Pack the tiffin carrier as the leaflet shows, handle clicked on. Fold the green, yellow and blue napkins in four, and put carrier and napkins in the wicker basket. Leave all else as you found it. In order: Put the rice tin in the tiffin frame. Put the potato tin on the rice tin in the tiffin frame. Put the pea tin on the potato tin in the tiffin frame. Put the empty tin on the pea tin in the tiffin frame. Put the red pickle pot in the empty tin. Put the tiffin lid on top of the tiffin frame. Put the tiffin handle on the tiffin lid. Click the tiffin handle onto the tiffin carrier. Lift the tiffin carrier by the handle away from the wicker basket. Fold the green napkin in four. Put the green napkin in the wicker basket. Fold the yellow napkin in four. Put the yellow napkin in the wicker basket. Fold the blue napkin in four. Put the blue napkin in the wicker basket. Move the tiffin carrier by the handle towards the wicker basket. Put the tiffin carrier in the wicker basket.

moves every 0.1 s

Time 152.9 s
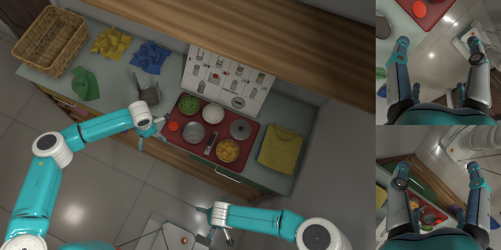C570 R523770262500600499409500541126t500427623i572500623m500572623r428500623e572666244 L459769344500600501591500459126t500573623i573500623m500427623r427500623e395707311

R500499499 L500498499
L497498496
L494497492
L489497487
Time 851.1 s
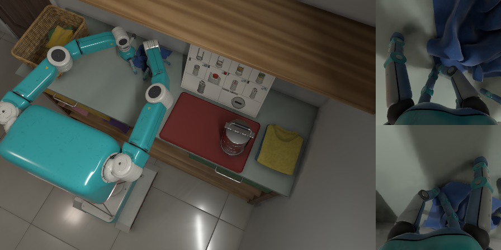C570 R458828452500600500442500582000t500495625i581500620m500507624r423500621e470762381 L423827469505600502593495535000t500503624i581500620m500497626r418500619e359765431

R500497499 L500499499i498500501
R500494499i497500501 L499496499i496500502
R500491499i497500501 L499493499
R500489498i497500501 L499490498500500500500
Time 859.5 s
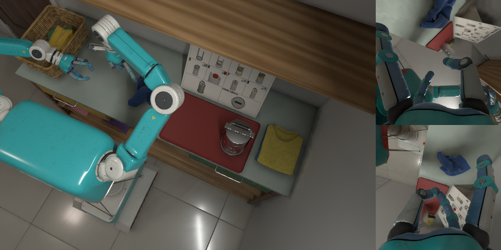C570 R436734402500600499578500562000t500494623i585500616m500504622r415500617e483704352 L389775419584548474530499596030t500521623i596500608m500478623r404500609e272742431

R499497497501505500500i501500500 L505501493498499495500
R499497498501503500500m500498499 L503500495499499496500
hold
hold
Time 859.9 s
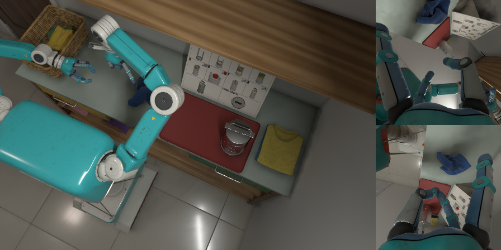C570 R436734401500600500581500558000t500494623i587500616m500504622r415500617e483703352 L391776417587542474529500596030t500521623i596500608m500478623r404500609e273744432

Ri501500499
Rt500503498
Rr499500499
R501502502t500497499i503500498m500504500r497500498
R502507504500499500500t500487500i506500495m500515501r492500495
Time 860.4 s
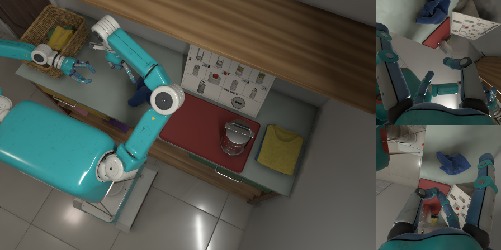C570 R436735402500600500581500558000t500492623i589500615m500505622r413500616e483703352 L391776417587542474529500596030t500521623i596500608m500478623r404500609e273744432

R502513507500497500500t500481500i508500494m500521501r491500494
R503517510500496500500r492500494e501507505
R504520512500495500500t500491500i504500496
R504521513500495500500t500498500m500505501
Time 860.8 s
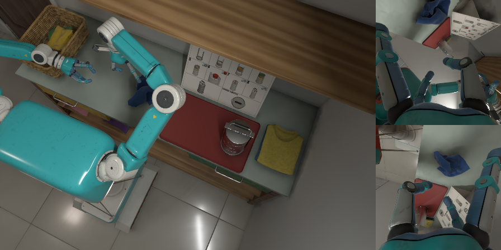C570 R438743407500600500577500563035t500475623i595500609m500524623r405500609e484707354 L391776417587542474529500596030t500521623i596500608m500478623r404500609e273744432

R504522513500495500500m500501500
R504522513500495500500t500501500
R504523513500495500500i502500498m500499500
R505523513500495500500t500501500i502500498
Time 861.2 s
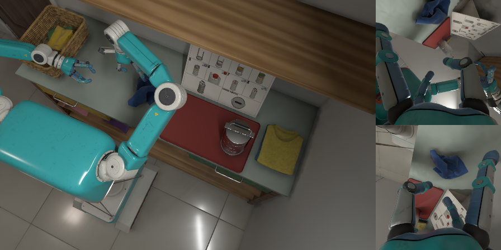C570 R440753413500600499573500569035t500476623i592500612m500524623r404500609e485713358 L391776417587542474529500596030t500521623i596500608m500478623r404500609e273744432

R505522514500495500500i502500498
R504522514500495500500t500501500i502500498m500499500
R504522514501495500500t500501500i504500496
R504522514501495500500m500499500
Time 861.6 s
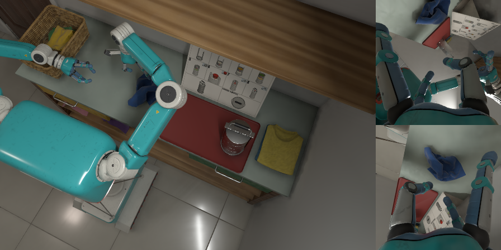C570 R442764419500600500567500574033t500477623i591500613m500523623r404500609e485719362 L391776417587542474529500596030t500521623i596500608m500478623r404500609e273744432

R504522513500495500500 L500499499
R504521514500495500500e497511508
R505521514500495500500e496509508
R505521514500495500500e497512508
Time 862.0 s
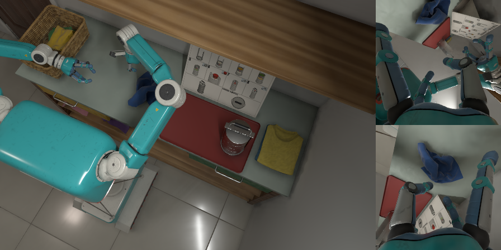C570 R444773426500600499561501579032t500477623i592500612m500523623r404500609e484724365 L391776417587542474529500596030t500521623i596500608m500478623r404500609e273744432

R504522514500495500500
R504522515501496500500
R504522514501496499500
R505521514500495499500
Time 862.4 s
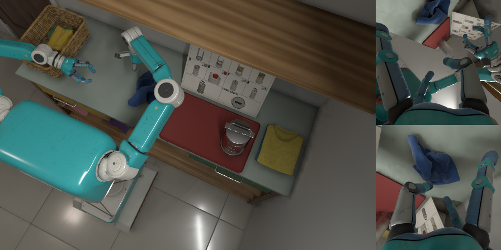C570 R446784432500600499556500583032t500477623i592500612m500523623r404500609e483730369 L391776417587542474529500596030t500521623i596500608m500478623r404500609e273744432

R504521514500495500500
R505522514500495500500
R505522514501495500500
R504521515501495500500
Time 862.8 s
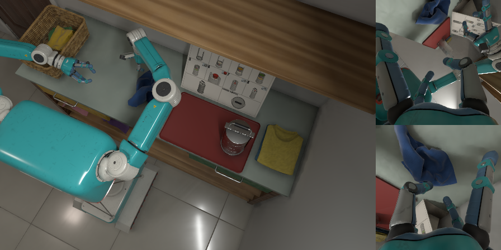C570 R448794439500600500549500587032t500477623i592500612m500523623r404500609e480737373 L391776417587542474529500596030t500521623i596500608m500478623r404500609e273744432

R504521514500495500500
R504522514500495500500
R504522513501496500500
R504523512501496499500
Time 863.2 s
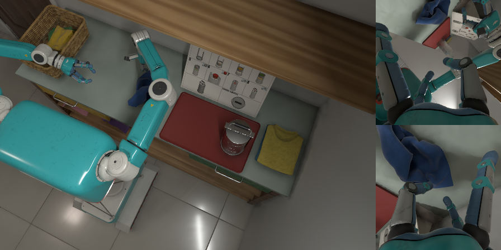C570 R450804445500600500543500590032t500477623i592500612m500523623r404500609e475744377 L391776417587542474529500596030t500521623i596500608m500478623r404500609e273744432

R503523511500496499500
R502524510500496500500
R503524509500496500500
R503524508500496500500
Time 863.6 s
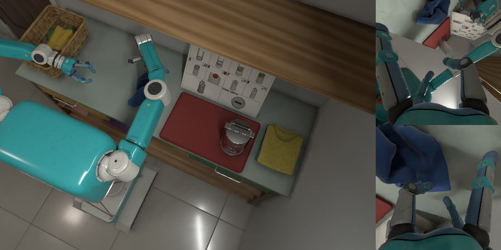C570 R452815450500600499538501593032t500477623i592500612m500523623r404500609e469752380 L391776417587542474529500596030t500521623i596500608m500478623r404500609e273744432

R502521507501497500500
R502517505501498499500
R502511504500498499500
R500508502500498500500
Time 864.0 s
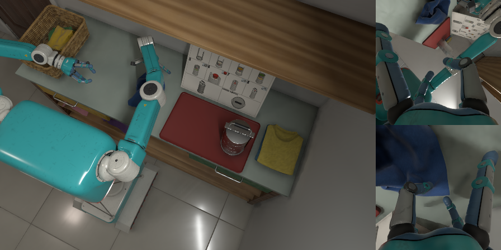C570 R453823452500600499534501594032t500477623i592500612m500523623r404500609e464758382 L391776417587542474529500596030t500521623i596500608m500478623r404500609e273744432

R499504501
hold
hold
hold
R500499499
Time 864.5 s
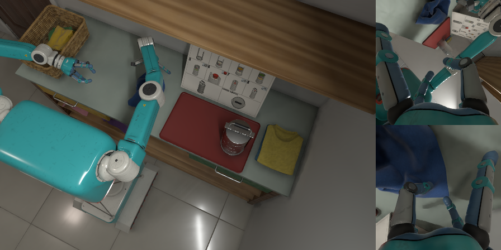C570 R453824453500600500534500594032t500477623i592500612m500523623r404500609e463759382 L391776417587542474529500596030t500521623i596500608m500478623r404500609e273744432

R500500499
R500501500
R500502500
R500503500
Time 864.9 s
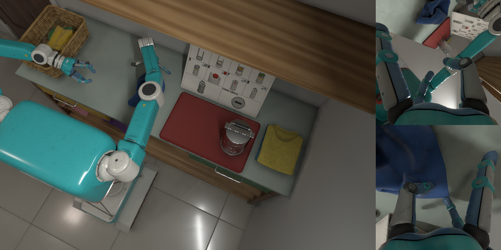C570 R453825453500600500534500594032t500477623i592500612m500523623r404500609e462759382 L391776417587542474529500596030t500521623i596500608m500478623r404500609e273744432

R500504500
R500504500
R500504499
R500504499
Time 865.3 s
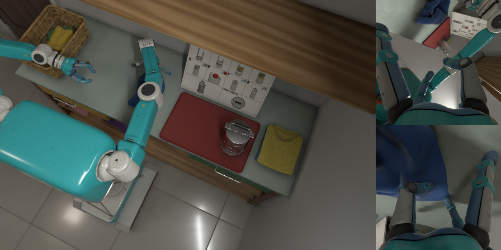C570 R453827453500600500534500594032t500477623i592500612m500523623r404500609e461761382 L391776417587542474529500596030t500521623i596500608m500478623r404500609e273744432

R500503499
R499501499
R500500499
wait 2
Rt500504500m500496500
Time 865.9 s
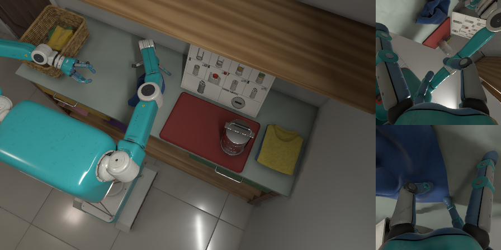C570 R453828453500600500534500594032t500477623i592500612m500523623r404500609e461762382 L391776417587542474529500596030t500521623i596500608m500478623r404500609e273744432

hold
Rt500504500m500495500
Rt500504500m500495500
Rt500504500m500495500
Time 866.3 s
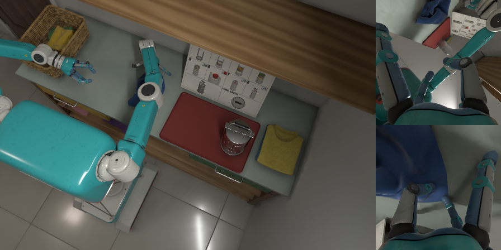C570 R453828453500600500534500594023t500482623i592500612m500518623r404500609e461762382 L391776417587542474529500596030t500521623i596500608m500478623r404500609e273744432

Rt500504500m500495500
Rt500505500m500495500
Rt500505500m500495500
Rt500505500m500495500
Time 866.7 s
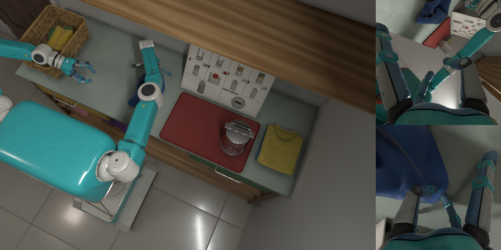C570 R453828453500600500534500594012t500487623i592500612m500513623r404500609e461762382 L391776417587542474529500596030t500521623i596500608m500478623r404500609e273744432

Rt500505500m500495500
Rt500505500m500495500
Rt500505500m500495500
Rt500505500m500495500
